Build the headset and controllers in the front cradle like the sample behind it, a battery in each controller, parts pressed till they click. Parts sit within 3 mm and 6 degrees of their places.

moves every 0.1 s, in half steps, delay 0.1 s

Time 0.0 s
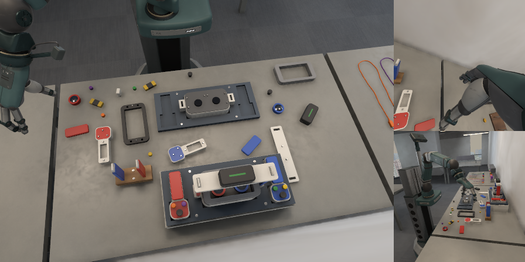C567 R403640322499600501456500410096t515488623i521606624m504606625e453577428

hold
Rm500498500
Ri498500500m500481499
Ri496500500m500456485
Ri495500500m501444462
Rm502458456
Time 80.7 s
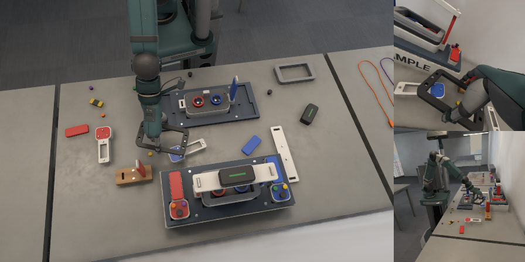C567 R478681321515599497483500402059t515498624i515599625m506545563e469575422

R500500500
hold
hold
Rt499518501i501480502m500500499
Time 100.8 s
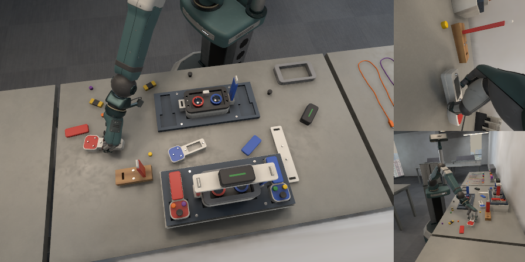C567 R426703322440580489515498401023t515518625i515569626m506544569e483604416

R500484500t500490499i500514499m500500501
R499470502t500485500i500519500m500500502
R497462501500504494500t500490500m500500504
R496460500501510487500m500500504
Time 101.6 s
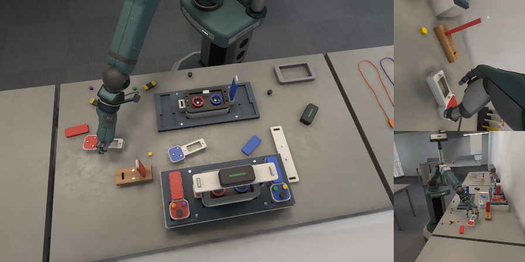C567 R425694322453588497503498400046t515505624i515588626m506544574e483601418

R497498501502508490500
hold
R500500500500500500500
hold
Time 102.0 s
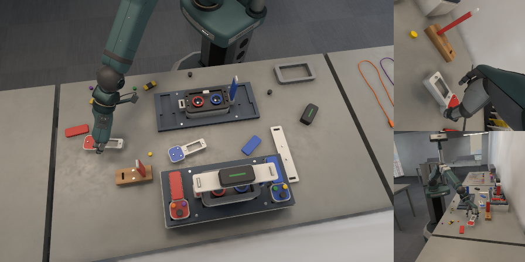C567 R425693323458591500497499400046t515505624i515588626m506544574e483601418

R500502500t500505500i500496500
R500514500
R500528500
R498534499t500504500i500496500
R498532499t500504500i500496500
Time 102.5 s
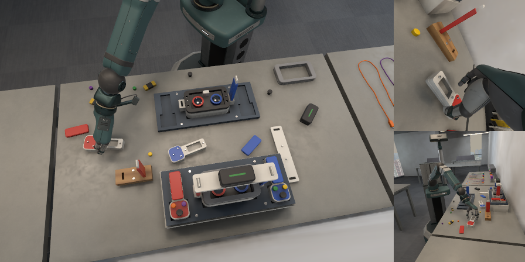C567 R425698322458591500497499400039t515509624i515584626m506544574e482603417

R500526500i500496500
R500520500t500503500i500496500
R502514501t500503500i500495500
Rt500503500i500495500
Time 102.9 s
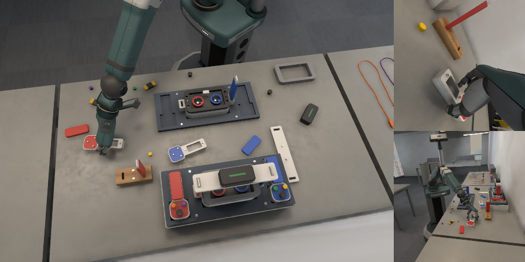C567 R425703322458591500497499400033t515513624i515579626m506544574e481606415

R500500500t500504500i500495500
Rt500504500i500494500
Rt500504500i500494500
Rt500504500i500494500
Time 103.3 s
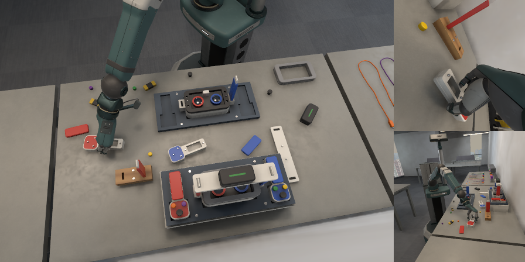C567 R425703322458591500497499400025t515518624i515572626m506544574e481606415

Rt500504500i500494500
Rt500504500i500494500
Rt500501500i500498500
Rt500504499i500495498m500500499
Rt501509498i501491497m500500497
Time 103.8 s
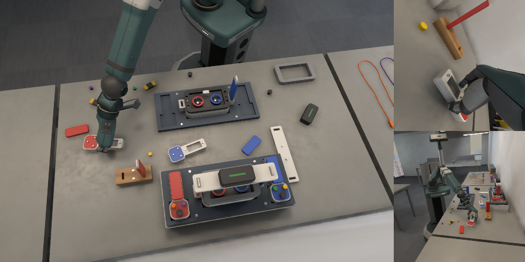C567 R425703322458591500497499400021t515520625i515568626m506544574e481606415

Rt500511498i501489497
Rm500500497
Rt500511498m500500497
Rt501511498m500500497
Rm500500497
Rt501509499i501491498m500500497
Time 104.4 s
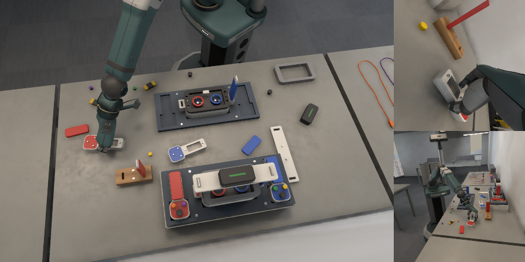C567 R425703322458591500497499400019t515521624i515567625m507544568e481606415

R502500501500494506500t501508499i501493498m500500497
R503500503498486514500t500506499i501494499m500500497
R503502503498482521500t500505499i501495499m500501498
R504502502498480525500
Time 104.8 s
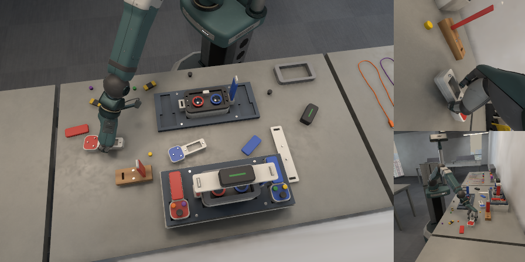C567 R425703323448585495507498400020t515521624i515568625m507544565e482605416

R504502502498480525500t500504499i500495499m500500501
R505502504498482525500m500499502
R503502503496484524500i500496499
R504502502496488520500t500504500m500500502
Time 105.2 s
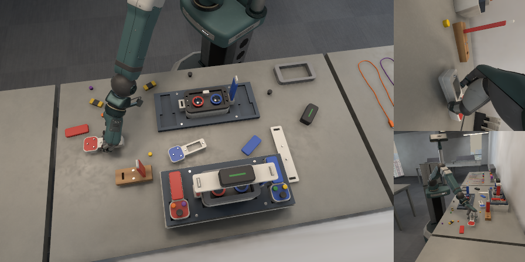C567 R425703323436576487519499402020t515520624i515567625m507544566e483604416

R502502501497492512500m500500502
hold
hold
R500498500t500503500i501497500
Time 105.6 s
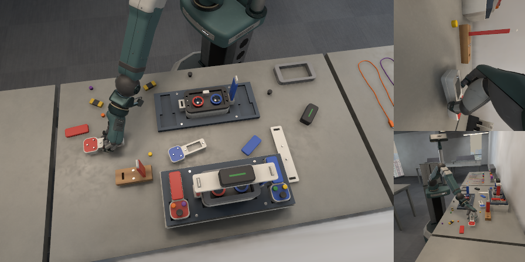C567 R425703323433572484522499403020t515520625i515568625m507544568e483604416

Rt500501500i500499500
Rt500499500i500501500
R500496500t500497500i500503500
R500478500t500495500i500505500
R499460502499502497500t500484500i500518500m500500502
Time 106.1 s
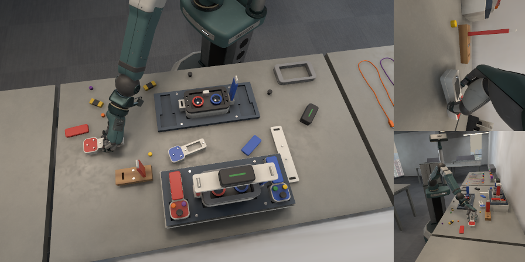C567 R425701322433572484522499403025t515517625i515571626m507544568e483603416

R497454501494510489500t500479500i500525500m500500504
R494456500489518480500t500484500m500500505
R489468500482528469500i500510499
R486480498477536460500m500500502
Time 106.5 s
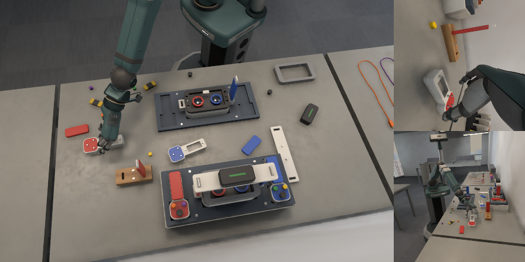C567 R424693323441580485509489401056t515498625i515595626m507543573e484598420

R483490500475540455500m500500501
R483492500474540457500t500501500
R487492501474538457500
R487494501474538457500
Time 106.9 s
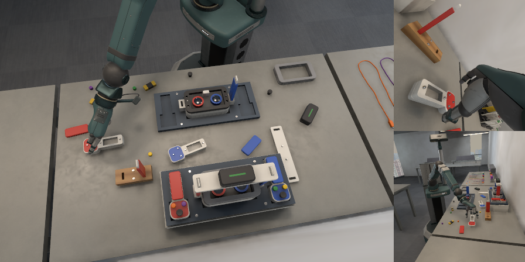C567 R422691322465592483475473407056t515498625i515595625m507543574e482599421

R484496502474540457500m500500501
R483498504472540458500
R484500502472540458500
R486500503472540458500
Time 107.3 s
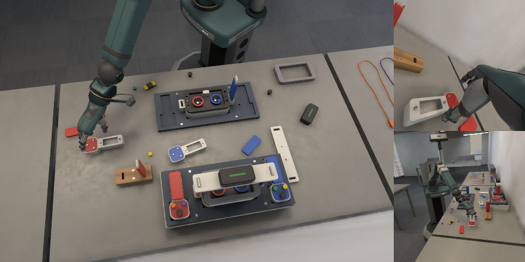C567 R420691322488595471441469425055t515499625i515595625m507543574e480599421

R486502503472538458500
R485502505472538458500
R485504505472538458500
R487506505471538460500
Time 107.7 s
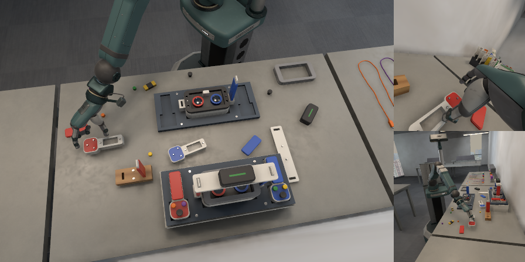C567 R417691322507586450413481455055t515499625i515595625m507543574e478600422

R488510504472536463500
R488510504477532467500
R490512503481524473500
R495512502487518479500
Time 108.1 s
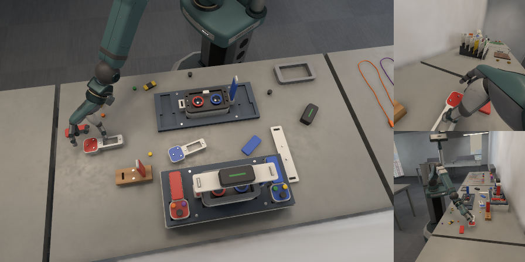C567 R416693322513576436403495475055t515499625i515595625m507543574e477602421

R497508501492510488500
hold
hold
R499516502
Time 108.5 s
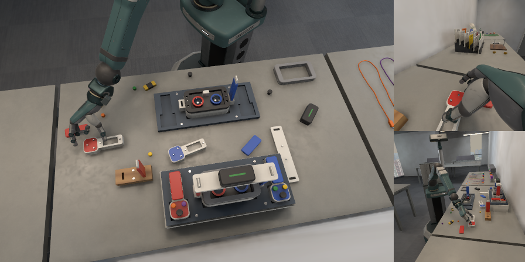C567 R415694322513573433402499480055t515499625i515595625m507543574e476602421

R497532501502498501500
R498536499
R500526500
R502514501
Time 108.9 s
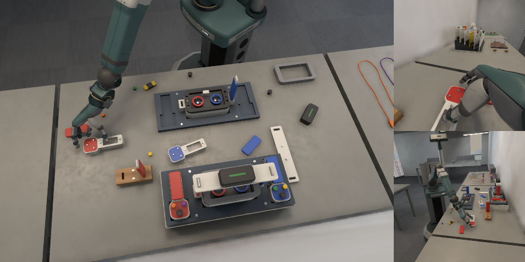C567 R415700322513573434402499479055t515499625i515595625m507543574e475606419

hold
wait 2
R497500501t500503499i500494500
R497502501
R500502500t500504500i500494500
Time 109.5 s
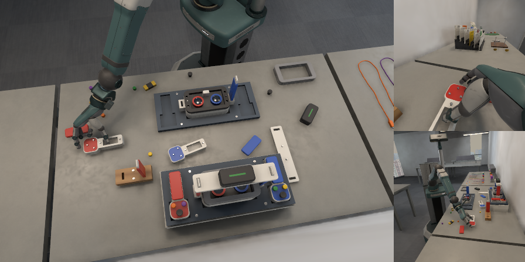C567 R415701322513574434402499479052t515500624i515592625m507543574e475606419

Rt500506500i500494500
Rt500506500i500494500
Rt500505500i500494500
Rt500501500i500498500
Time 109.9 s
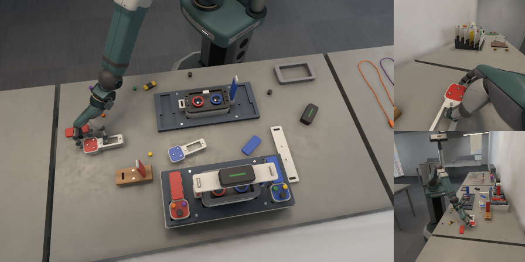C567 R415701322513573434402499479044t515506624i515585625m507543574e475606419

Rt500505500i501495500m500500499
Rt500510500i501491500m500500497
Rt500512500i501489500
Rm500500497
Rt500512500i500488500m500500497
Rt500510500i500489500m500500497
R499500497506496502500t500508500i500492500m500500497
R500500496516490504500t501507500i501493500m500500497
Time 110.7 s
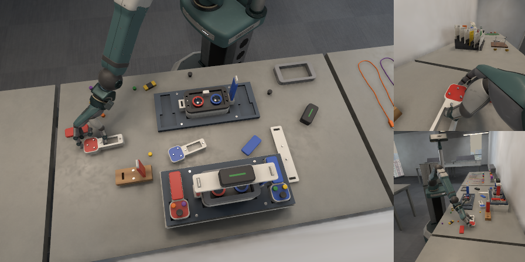C567 R415701322513574434402499479043t515506624i515585626m507544569e475606419

R501500492523484507500t501506500i501495500m500500497
R502500490527480509500t500505500
R503500488527478509500t499504500i500496500m500501500
R503498488527476509500m500500502
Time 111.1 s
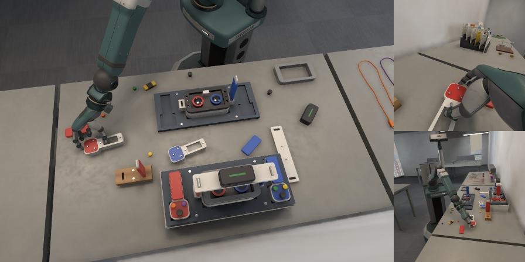C567 R415701321516584449406498467043t516506624i515585626m507544566e475608418

R503500488528474511500m500500503
R503500486525472512500t499503500i500496500
R505500487523472514500m500500502
R507500488521472513500
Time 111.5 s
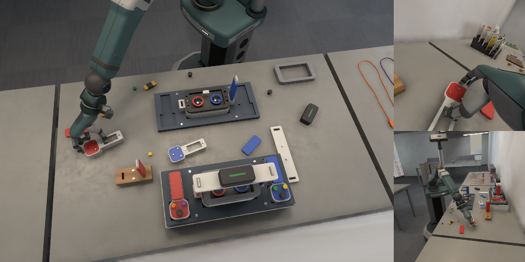C567 R416701319517594469414499449044t516506624i515585625m507544569e475611416

R507500488520470515500
R508500486520470515500i500497500m500500501
R509500489517470516500
R511500489515468517500
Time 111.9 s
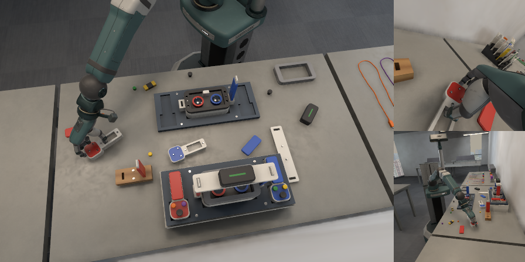C567 R417701317511598487427499432044t515506624i515586625m507544570e475614413

R510500491515468517500m500500501
R512500492515468517500
R512500492512468518500
R514500493511468520500
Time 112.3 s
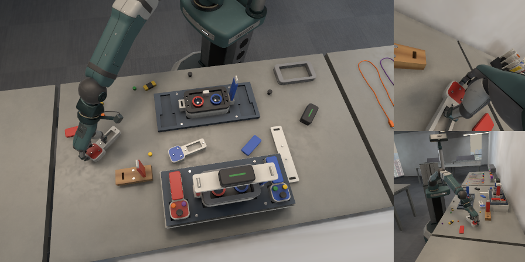C567 R419701316500600499445499417044t515506624i515586625m507544571e476615412

R514502493510468519500
R513502495509468521500
R513500495507470520500
R514500497507472520500
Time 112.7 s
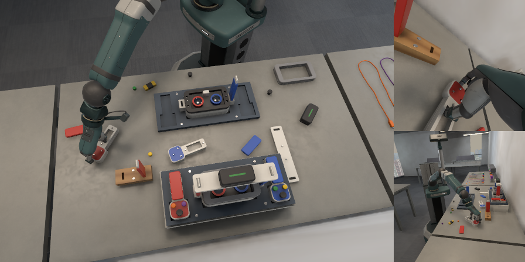C567 R421701315485599504466499406044t515506624i515586625m507544571e478615411

R514502497506474517500
R511502500505480515500
R504500500501488509500
hold
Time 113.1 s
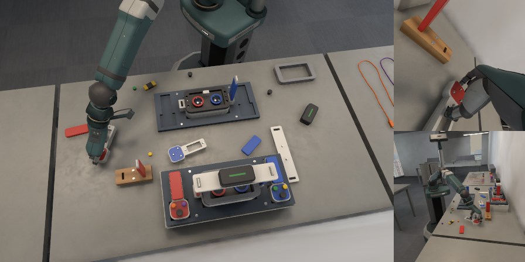C567 R423701315472596504483499401044t515506624i515586625m507544571e479613411

R500500500500500500500
hold
R502498501t500505500i501495500
R509490506t500511500i501489500m500500499
R519480512500498500500t501518499i502482498m500500497
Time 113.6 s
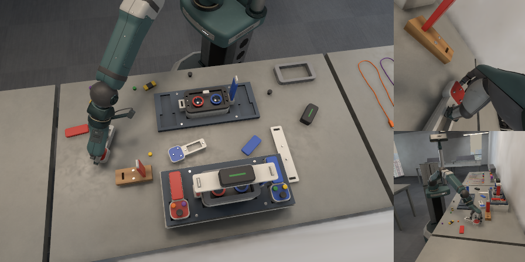C567 R424701315472596504483499401043t515506624i515585625m507544571e480612412

R542474524499494502500t501522498i502478497
R567472538501490503500m500500497
R589474552500486504500m500500497
R601478561500484504500m500500497
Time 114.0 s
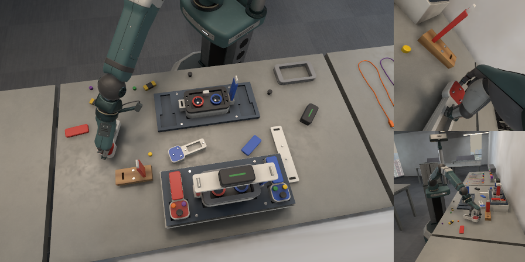C567 R434696321470595502488499401042t515507624i516584625m507544568e487599418

R610482564502482505500m500500497
R612484565503482503500
R614488566501480503500m500501498
R612492565500480504500
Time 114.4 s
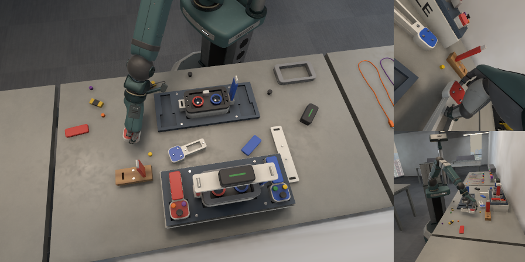C567 R456692334466594498501498400042t515507624i516584625m507544564e498585429

R605498560500480504500
R593502553501482503500
R572508540502484501500
R553512528502488501500
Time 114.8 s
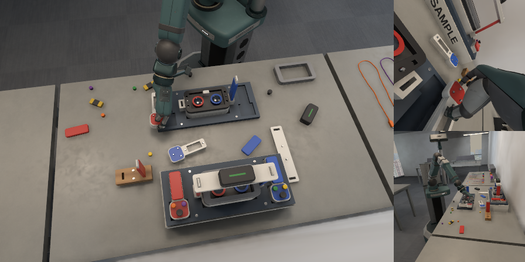C567 R476692346464593493515498401042t515507624i516584625m507545563e505578437

R529510514
R511504505
hold
hold
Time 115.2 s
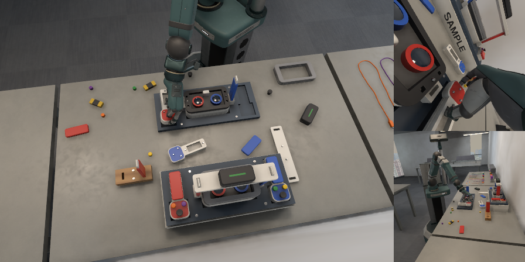C567 R482694349464593492519499402042t515507624i516584625m507545563e507578437

R498506499496500500500
R496512500491502501500
R496512500
R498506499
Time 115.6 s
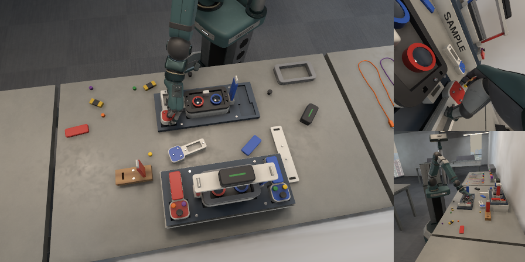C567 R481696349463592489518495402042t515507624i516584625m507545563e506579436

R500504500t502522499m500500499
R500504500
R502502501
R504500502
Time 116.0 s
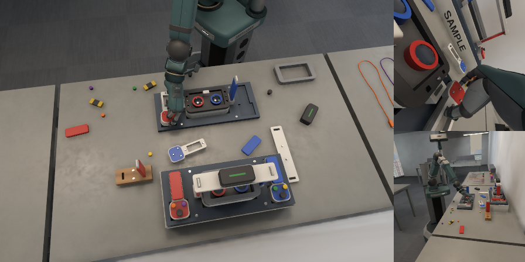C567 R481697349463592489518495402043t516506625i516584625m507545562e506579435

R505500504
R502502505
R498504504
R497506501503500499500
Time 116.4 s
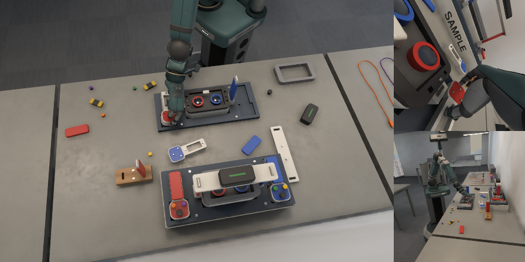C567 R482697349464592488518495402043t515506625i515584625m507545562e506579436

R498508499504500500500
R496508498504500500500
R495506496504502500500
R495506496505502498500
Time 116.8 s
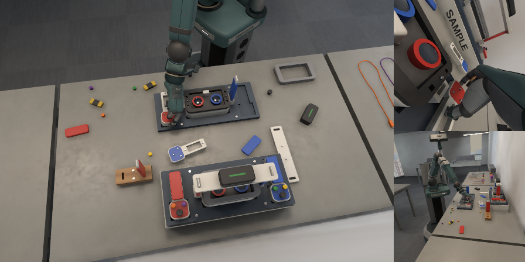C567 R481698349464593491518498402042t515507625i516584625m507545562e506580434

R496508498
R498508499
hold
hold
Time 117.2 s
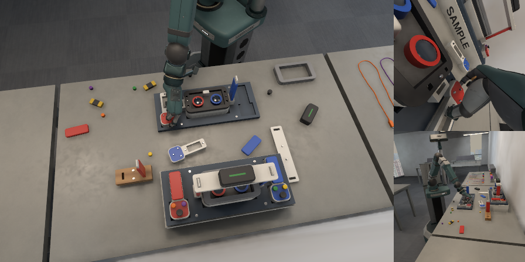C567 R480699349465593493517500401044t515506625i515586626m507545562e505580433

Rt501511500i500490500
R500502500t500501500i500500501
Rt500498500i500502500
R500498500t500496500i500504500
R500482500t500492500i500509500m500499503
R498462495t500492500i500509500m500499507
R491446468t500498500i500505500m500498507
R484442439m500499507
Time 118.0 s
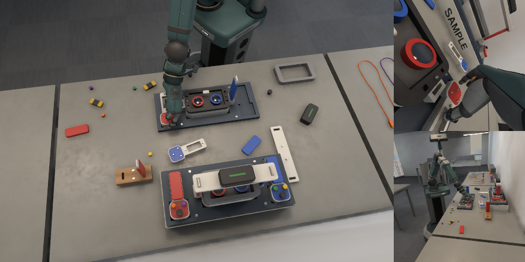C567 R480694348465593493517499401056t515498625i515595626m507543567e506579436

R476446417i500499500m500500505
R474456410m500501504
R478470422
R483484441
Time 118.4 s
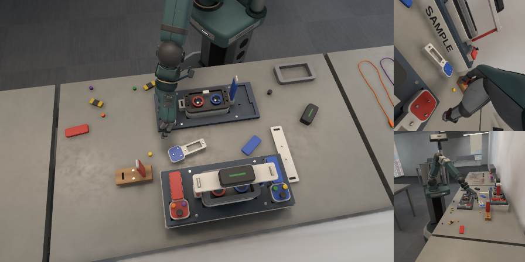C567 R475684330465593494517500401053t515500625i515594626m507543573e504583430

R491494468
hold
R500500500
hold
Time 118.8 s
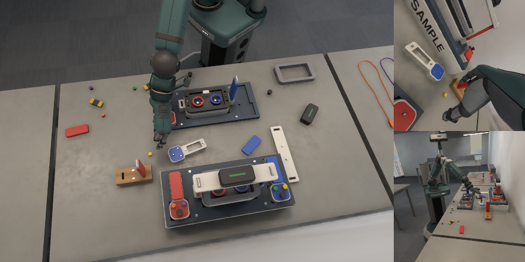C567 R474682325465593493517499401053t515500625i515594626m507544574e504584428

B499500500
B491500500
B476500500
B460500495
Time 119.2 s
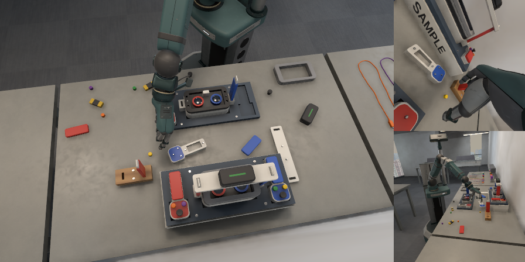C567 R482683327465593493519500402053t515500625i515594626m507544574e508584430

B450501489
B448502490
B452502491
B464502494
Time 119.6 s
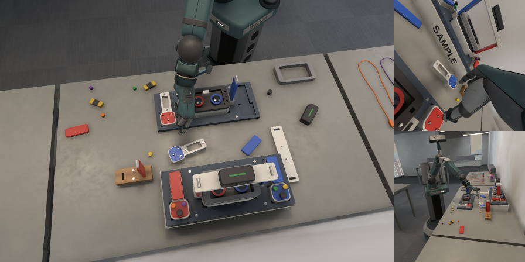C567 R494682340465593493518499402053t515500625i515594626m507544574e523584444

B480502496
R497502497500500500500
hold
hold
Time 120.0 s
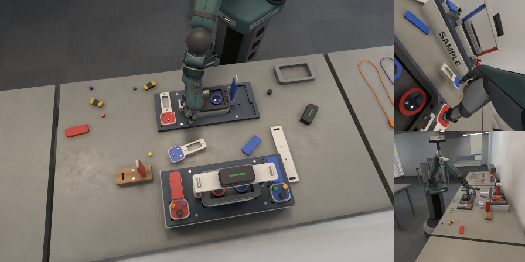C567 R496682344464593493517499401053t515500625i515594626m507544574e526584447

hold
hold
hold
hold
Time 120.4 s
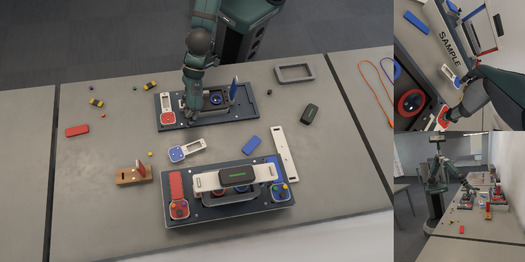C567 R497682344464593493517499402053t515500625i515594626m507544574e527584447

hold
hold
R502502484498496504500t500503500i500496500 B500500500
R504506463497490507500
R507518440495484513500t500503500i500496500
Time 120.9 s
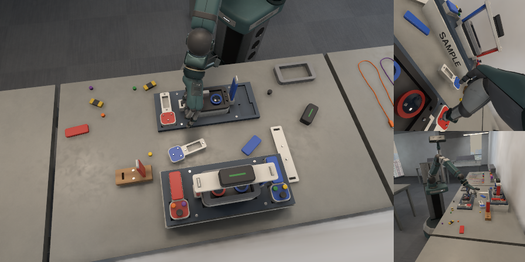C567 R497683342463593491520499402051t515501625i515592626m507544574e527586445

R510528428495480517500t500501500i500499500
R510536422494478519500t500507500i500493500m500500499
R510538422492480519500t500501500i500498500m499500500
R509536437494484515500t500509500i500490500m500500498
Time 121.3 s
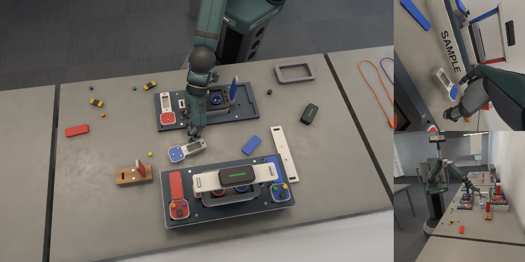C567 R498689326454587483534499406044t515506625i515587626m507544573e526597433

R508528454495488511500t500498500i500503500m500500501
R504516476
hold
hold
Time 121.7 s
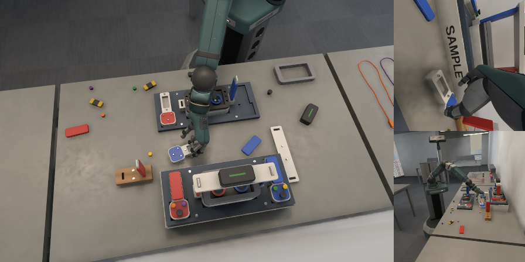C567 R499694318450584477540499409045t515505625i515588626m506544574e526602429

R502498501
hold
hold
R500512500t500503500i500496500
R498526499
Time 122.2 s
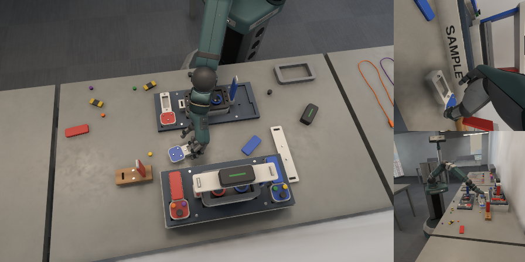C567 R499694318450584477540499409045t515505625i515588626m506544574e526602428

R498534499i500496500
R498532499t500503500i500496500
R500528500i500496500
R500524500i500496500
